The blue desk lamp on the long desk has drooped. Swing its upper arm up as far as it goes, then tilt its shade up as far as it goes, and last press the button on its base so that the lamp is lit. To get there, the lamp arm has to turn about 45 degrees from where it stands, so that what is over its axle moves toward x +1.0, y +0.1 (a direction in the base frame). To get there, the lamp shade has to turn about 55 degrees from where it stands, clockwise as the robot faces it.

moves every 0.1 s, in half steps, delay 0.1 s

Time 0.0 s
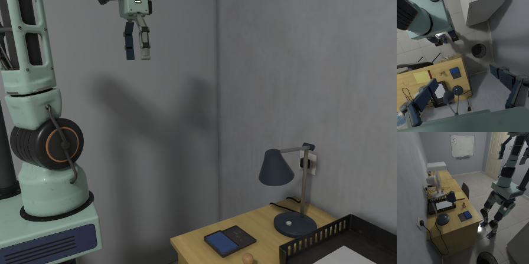C515 R457500470500600500452500588138e419449393

hold
R507504497
R521512494501500497500
R543526489
R567540484503498497500
R583550480504498494500
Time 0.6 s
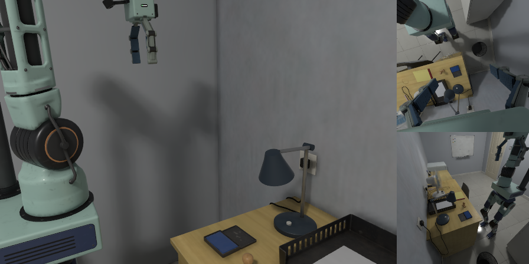C515 R463504468501600501452500588138e419449392

R590554477505498491500
R593556479505498491500
R591556479505498491500
R593558479505498490500
R593558479505498490500
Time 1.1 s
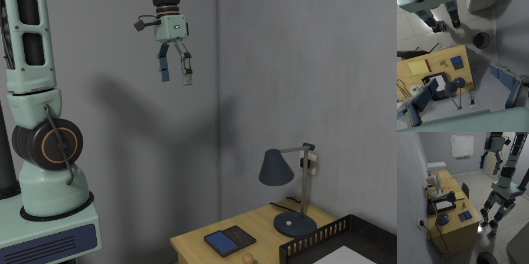C515 R488519463507600505450499587138e422448394

R591556481505496490500
R591560481506496489500
R590560482506498489500
R588560483506498489500
R589562486506496487500
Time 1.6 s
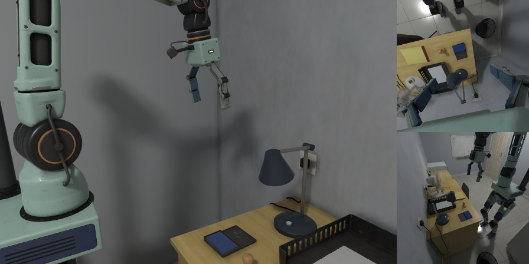C515 R512535457515598510448499585138e429449400

R589564486507496486500
R587564487507498486500
R587566487507498486500
R583570493509496484500
R582574496510494483500
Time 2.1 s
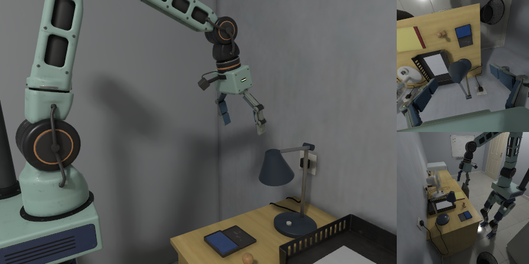C515 R536552453525595517445499583138e442452408

R571570500510494483500
R562568504510496483500
R542554507508498488500
R524536508
R510520509
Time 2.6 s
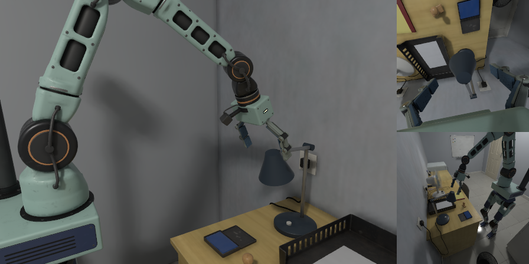C515 R551570453535590525442499581138e456457413

hold
R499500503
hold
hold
hold
R507516506
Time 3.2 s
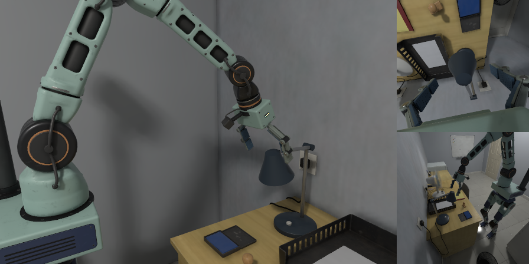C515 R552571454535590526442500581138e459458413

R517536510
R526558516
R531568518499500498500
R529568519
R524558518
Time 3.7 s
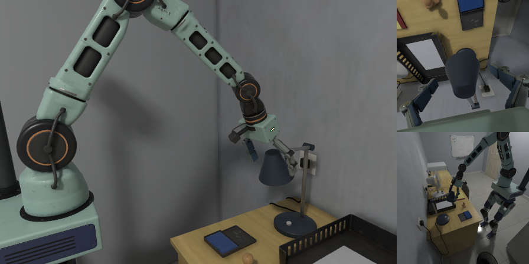C515 R557582457535590525442500581138e467464417

R517542510
R511526506
R503510503
hold
R500500500
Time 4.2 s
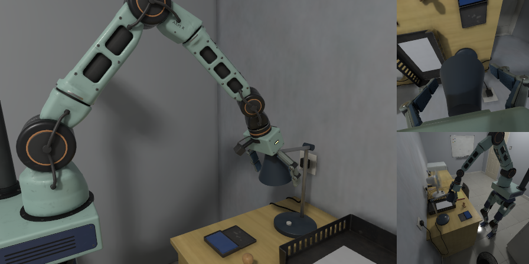C515 R561592460536590526442500581138e475470420

R500500500500500500464
hold
hold
hold
hold
hold
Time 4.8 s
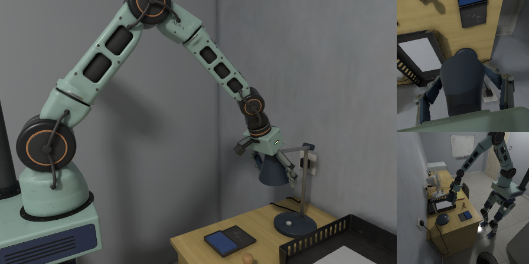C515 R561592460536590526442500581110e475470420

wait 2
R499492498
R496478495
R493456494
R491438493
R494426496
